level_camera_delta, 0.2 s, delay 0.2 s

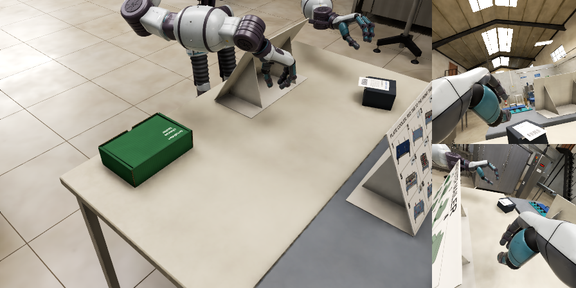R 210 654 1147, 0 99 17, 99 -3 16, 18, tips 21 38 153, 30 77 155, 6 77 155. L 590 623 1422, 30 51 -81, -53 79 30, 28, tips 21 -34 153, 30 -82 155, 6 -82 155. Base. Camera 1618, 0 63 77, 100 0 0

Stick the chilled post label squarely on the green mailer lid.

R500500499500500500501t500500500i500500500m500500500 L488583437500500500500t500500500 B500500500
